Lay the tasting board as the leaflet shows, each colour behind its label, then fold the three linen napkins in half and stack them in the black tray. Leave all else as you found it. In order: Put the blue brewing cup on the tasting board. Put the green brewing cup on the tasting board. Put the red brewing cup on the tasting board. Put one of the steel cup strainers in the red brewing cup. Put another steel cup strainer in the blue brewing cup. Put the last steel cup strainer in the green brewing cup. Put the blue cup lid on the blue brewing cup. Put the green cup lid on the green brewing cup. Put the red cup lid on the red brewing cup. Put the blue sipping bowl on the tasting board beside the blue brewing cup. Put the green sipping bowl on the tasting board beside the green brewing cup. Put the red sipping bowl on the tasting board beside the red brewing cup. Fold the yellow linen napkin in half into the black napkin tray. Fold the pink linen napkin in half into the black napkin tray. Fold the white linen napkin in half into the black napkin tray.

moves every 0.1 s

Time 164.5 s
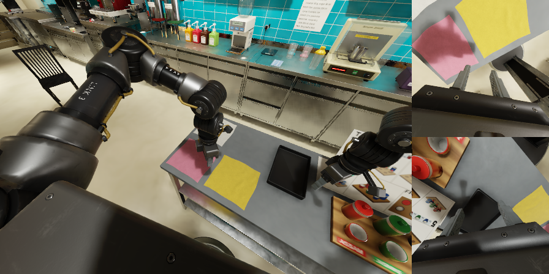C549 R610632306500600500406500467076e643540261 L502631332500600500525500403045e450537350 E520549

R500514500e500514500 L500514500e500514500
R500521500e500520500 L500521500e500521500
R500525500e500524500 L500525500e501525500
R500525500e500525500 L500526500e501525500
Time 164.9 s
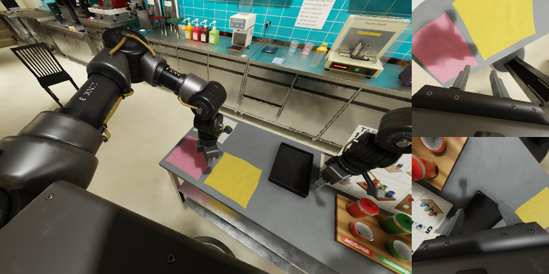C549 R610633306500600500406500467076e643540261 L502632332500600500525500403045e450537350 E520549

R500524500e500524500 L500524500e500524500
R500523500e500523500 L500522500e500523500
R500522500e500522500 L500522499e500522500
R500521500e500522500 L500522499e500522500
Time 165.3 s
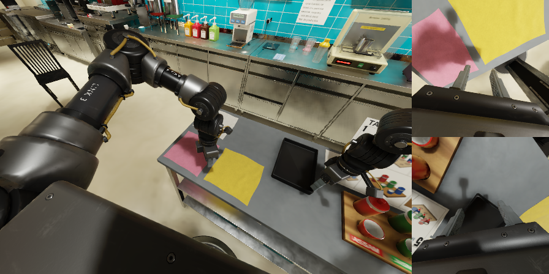C549 R610634306500600500406500467076e643542261 L502633332500600500525500403045e450539350 E520549

R500521500e500521500 L500521500e500521500
R500519500e500520499 L499518500e499519500
R500513500e500516499 L499513500e499514499
L500505500
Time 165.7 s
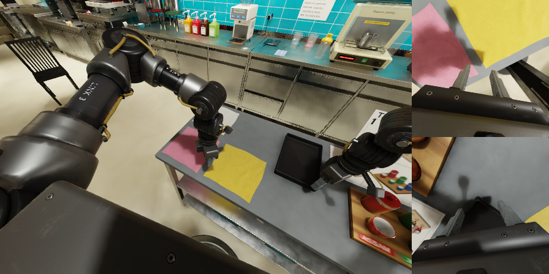C549 R610633306500600500406500467076e643541261 L502632332500600499525499403045e450538350 E520549

hold
hold
hold
hold
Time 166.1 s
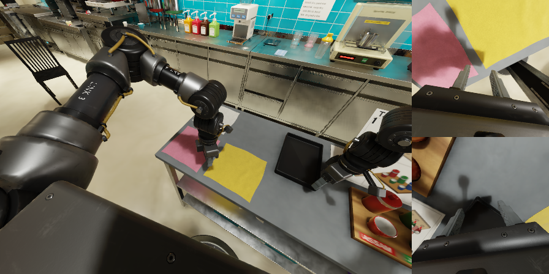C549 R610632306500600500406500467076e643540261 L502631332500600500525500403045e450536350 E520549

R498501501500498500500 L501501499500502500500
R495501503500495500500 L501501498500505500500
R493501505500493500500 L502501498500507500500
R492501506500492500497 L503501498500509500500
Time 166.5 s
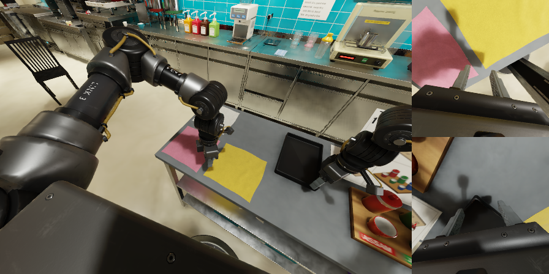C549 R608632307500600500408500460076e642540263 L503631332500600500519500402045e451537350 E520549

R490501508500490500500 L503501497500512500500
R488501509500487500500 L504501496500514500500
R486501510500486500497 L504502496500515500500
R485501511500485500496 L505502496500516499500
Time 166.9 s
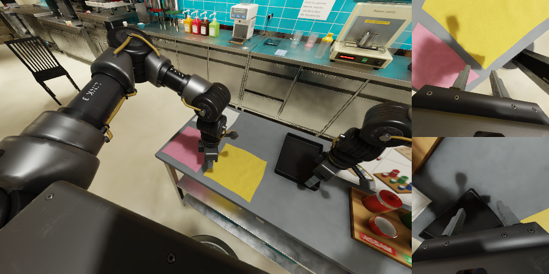C549 R603633311500600500417500444071e638540268 L504632330500600500499500400045e453537350 E520549

R485501512500484500500 L505502495500516499500
R485502512500484500500 L505502495500517500500
R484502512501484500500 L505502495500517500500
R485501512501484500496e487497514 L505502495500516500500
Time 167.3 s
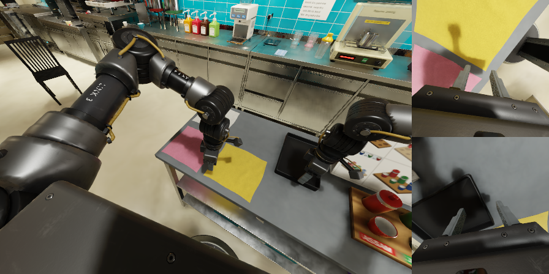C549 R597634316500600500431500428069e633540275 L506633328500600500476500403045e456537349 E520549

R485501511500484500500e485496515 L505502495500517500500
R485501511500484500500 L505502495500517500497
R485502512500484500500 L504502495500516500500
R485502512500484500496 L505502495500516500500e508497498
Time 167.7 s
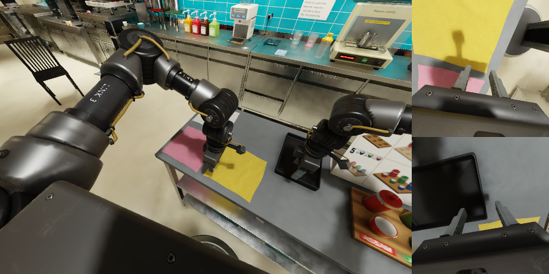C549 R591634321500600500451500413065e627539281 L509633326500600500452500412042e460537349 E520549

R485502511500485500500 L505502495500517500500
R485501511500484500500 L505501495500517499500
R485501512501484500500 L505501495500517499500
R484502512501484500496 L505501496500516500500
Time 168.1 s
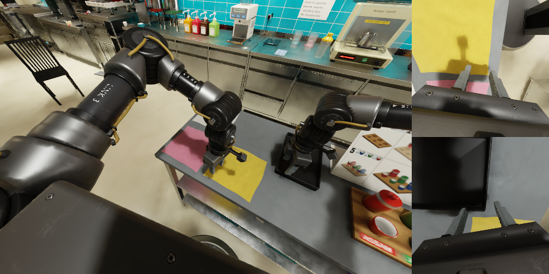C549 R583635327500600500476500403061e621539287 L511634324500600500429500429042e463537348 E520549

R484502511500484500500 L505502496500516500500
R485501511500484500500 L505502495500517500500
R485501512500484500500 L505502495500517500500
R485502511500485500496 L505502495500516500500
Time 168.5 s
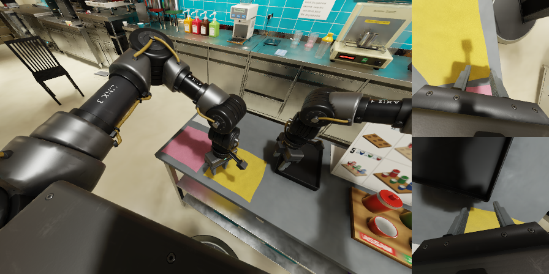C549 R577635331500600500498500400057e613539292 L513635322500600500415500447042e466537347 E520549

R485502511500484500500e482497510 L505502495500516500500e508497498
R485501511500484500500 L505502495500517500500
R485501512501484500500 L505501495500517499500
R485502512501484500496 L505501495500516499500
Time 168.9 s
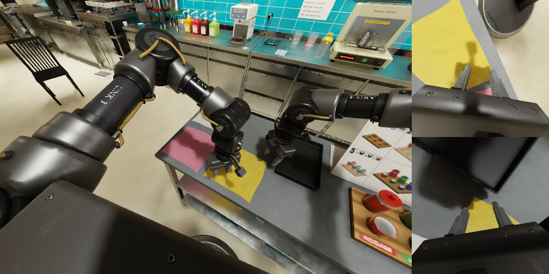C549 R570636337500600500526500403053e605538296 L516636320500600500404500474042e470537346 E520549

R485502512500485500500 L505502496500516500500
R485501512500484500500 L505502496500517500500
R485501511500484500500 L505502495500517500500
R485501511500484500496 L505501495500517500500
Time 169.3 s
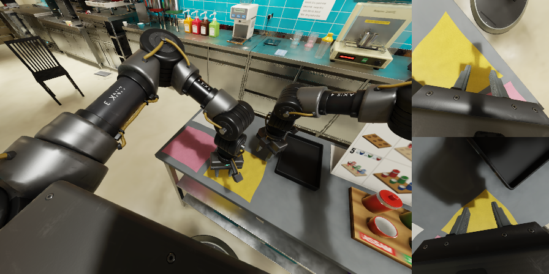C549 R563637342500600500548500412049e597538300 L518637318500600500400500499042e473537345 E520549

R484502511500484500500 L505501495500517500500
R485502512501484500500 L505502495500516499500
R484501512501484500500 L505502495500516499500e508498496
R485501511500485500496 L505502496500516500500e508496496
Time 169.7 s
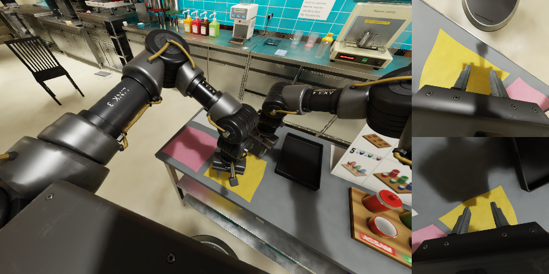C549 R556638347500600500568500427045e588539303 L520638316500600500403500524042e476537343 E520549

R487501510500486500500 L505501496500516500500
R489501509501488500500 L504501496500514500497
R490501508501490500500 L504501496500512500497
R492501506500491500500 L503501497500510500497
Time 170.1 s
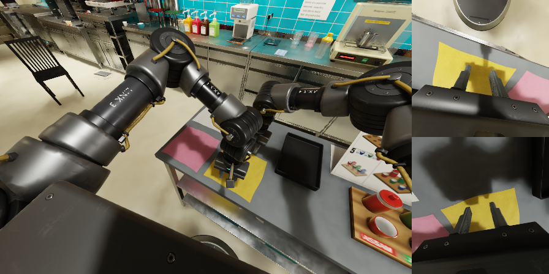C549 R551638351500600500581500441041e581539305 L522638314500600500411500545042e479536342 E520549

R494500504500494500500 L502501498500507500500
R496500503500496500500 L501501498500504500500
R498500502 L501500499500502500500
R499500501500499500500 L501500500500501500500
